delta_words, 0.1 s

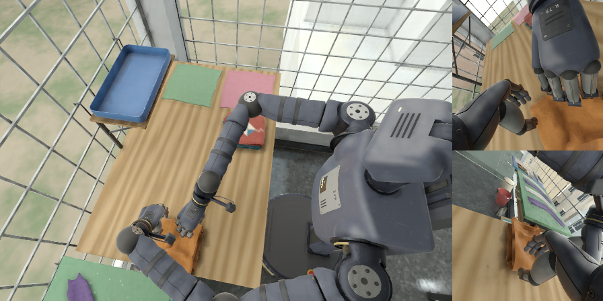R -130 873 136, -7 99 -9, -59 -11 -80, 38, tips 15 21 124, 21 73 125, 4 73 125, -13 74 121, -28 76 109. L -251 869 152, -1 99 -10, -10 -10 -99, 38, tips 15 -20 124, 21 -73 125, 4 -73 125, -13 -74 122, -28 -76 109. Base. Camera 934, -2 89 46, 100 2 0

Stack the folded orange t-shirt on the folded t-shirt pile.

R left 1 down 8 near 1 ccw 3 open 1t500500500i500500500m500500500r500500500l500500500 L down 9 near 1 tipnear 1 close 1t500500500i500500500m500500500r500500500l500500500 B500500500
